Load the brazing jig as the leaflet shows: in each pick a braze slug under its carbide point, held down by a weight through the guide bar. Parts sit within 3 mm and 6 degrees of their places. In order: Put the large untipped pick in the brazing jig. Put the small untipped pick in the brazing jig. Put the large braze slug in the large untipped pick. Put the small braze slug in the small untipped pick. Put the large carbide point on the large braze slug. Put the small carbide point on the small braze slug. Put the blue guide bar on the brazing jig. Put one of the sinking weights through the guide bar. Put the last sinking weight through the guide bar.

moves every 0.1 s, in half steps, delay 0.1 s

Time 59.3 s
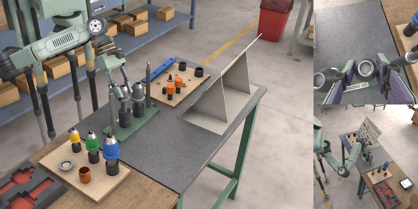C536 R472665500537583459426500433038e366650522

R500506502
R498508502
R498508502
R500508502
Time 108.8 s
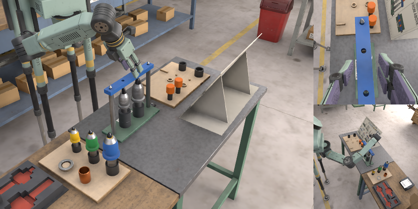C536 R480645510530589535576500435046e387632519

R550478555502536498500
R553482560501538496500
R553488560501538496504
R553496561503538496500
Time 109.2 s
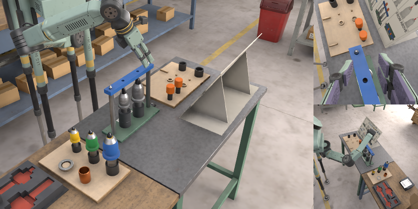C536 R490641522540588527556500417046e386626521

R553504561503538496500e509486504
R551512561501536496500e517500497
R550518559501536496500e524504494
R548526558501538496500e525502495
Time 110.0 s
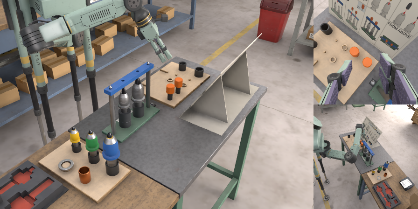C536 R511650547552586502504500400050e395624521

R532556543501538496500e549504498
R531562541501538496500e553500500
R528566536498538498500e561508500
R525564529498536498500e563510502
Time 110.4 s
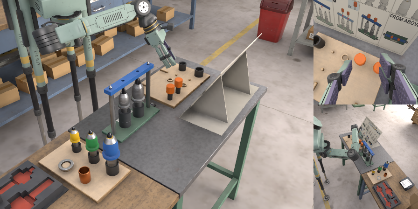C536 R518663556552584487476500403050e406625521

R522562523500532498500
R518548512500524498500
R509532504500516498500
R504516499
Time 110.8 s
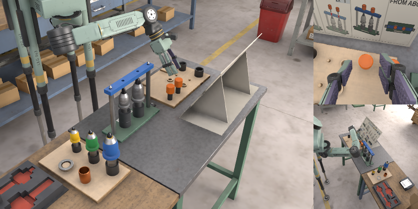C536 R522675560549584476457500410050e418626522

R502506500500502500500
R500500500
hold
hold
hold
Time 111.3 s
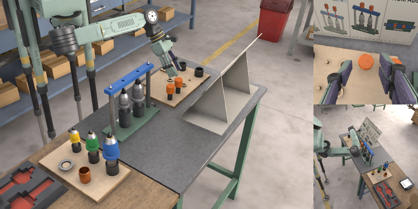C536 R522676560549584475455500411050e419626522

R507514497
R512532492
R516546491
R516552491
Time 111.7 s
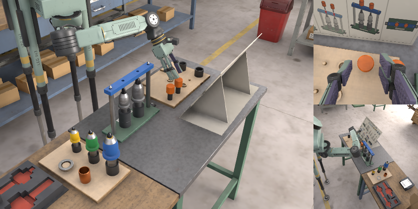C536 R524680559549584475455500411050e420627522

R512548492
R507538495
R502520498
hold
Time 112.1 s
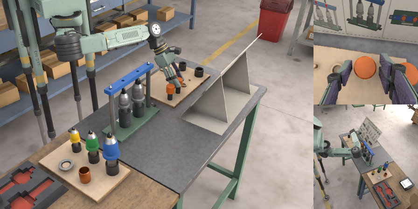C536 R526690558549584475455500411050e422632521

hold
R500498500500500500460
R500498500500500500460
R500500500500500500460
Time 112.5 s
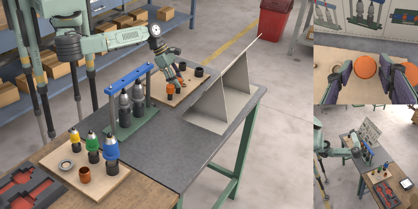C536 R526690558549584475455500411047e423632521

R500500500500500500460
R500500500500500500464
hold
hold
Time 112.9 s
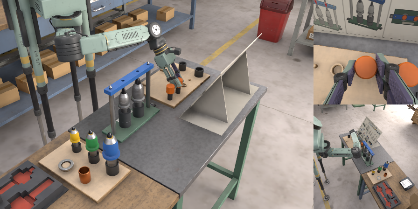C536 R526690558549584475455500411035e423632521

hold
hold
hold
R500482500
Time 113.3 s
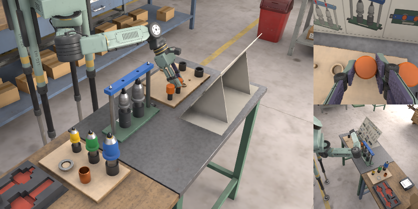C536 R526690558549584475455500411035e423632521

R500460500
R498438498500502500500
R493424496498504500500
R483408484498506500500e485488501
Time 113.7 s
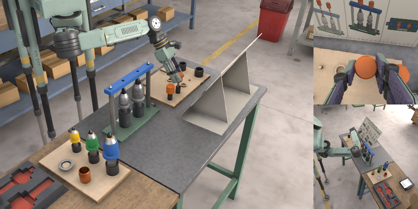C536 R526680557549584475454500411035e422629521

R473404472500508500500e476498495
R472404456500508500500
R473404450500508500500e465476503
R470404443500510500500e474498497
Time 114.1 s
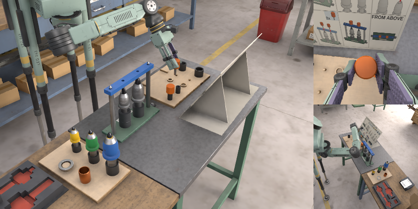C536 R521660550547584472449500414035e416626521

R465412438500510500500e476504495
R457420430498510500500e464492499
R447426430498510500500
R434442432498510500500
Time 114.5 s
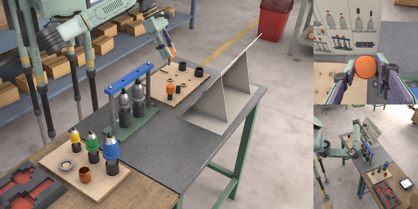C536 R512642537545584469444500417035e410624521

R424456432500510500500
R411476435500510500500
R407490443500510500500e409508506
R417504457500508500500
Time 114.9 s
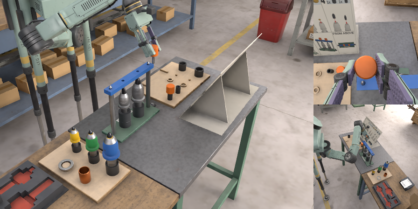C536 R496635523544583466438500421035e394624521

R434512471500506502500
R463516482500504502500
R483516493
hold
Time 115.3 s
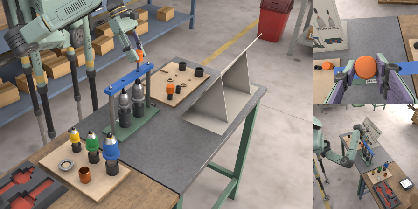C536 R484637517542583464435500424035e380628522

R498502500
R500498500
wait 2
R500500502
R498502502
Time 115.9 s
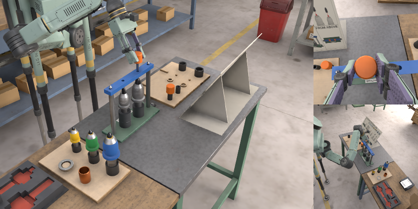C536 R484638517542584464435500424035e380628522

R498506500
R500508500
R500510502
R500510502
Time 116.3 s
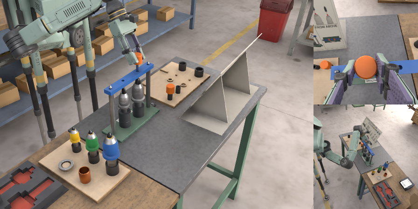C536 R483640517542584464435500424035e379629522

R500510500
R500510500
R500510500
R498510500
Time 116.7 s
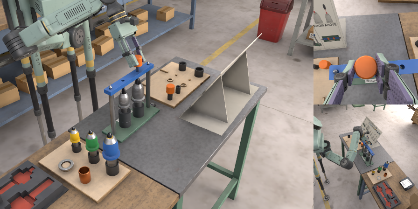C536 R484642517542584464435500424035e379630521

R498510500
R500510502
R500510502
R500510500
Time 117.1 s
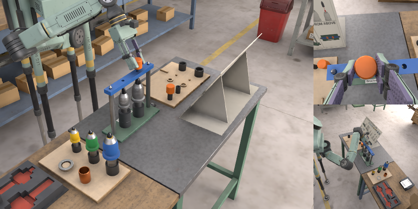C536 R484645517542584464435500424035e378632521

R498506500
hold
hold
hold
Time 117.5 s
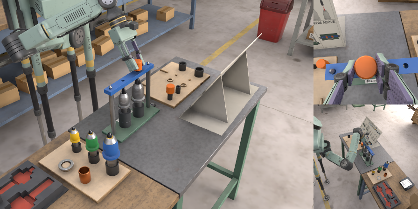C536 R483646517542583464435500424035e378632521

R500502500500500500513
hold
hold
hold
hold
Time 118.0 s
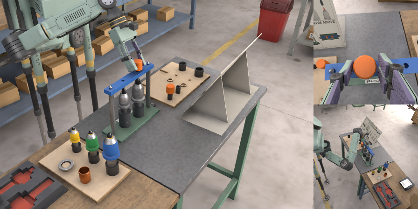C536 R483646517542583464435500424048e378633521

hold
hold
R498484502
R497466505
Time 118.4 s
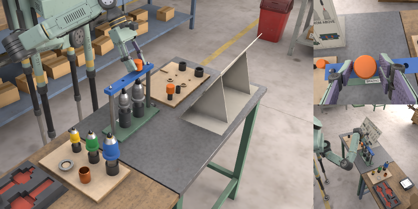C536 R483646517542583464435500424048e378633521

R499448516
R505444527500498500500
R525454550500496500500
R545470570500496500500
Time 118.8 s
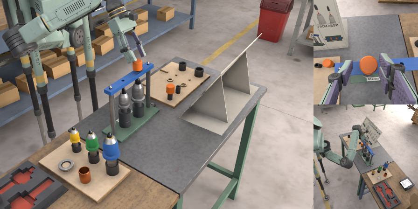C536 R483637521542583464435500424048e380627522

R561492581500496500500e569464501
R566516580500496500512e571476500
R565540572500496500500
R561558563500496500500
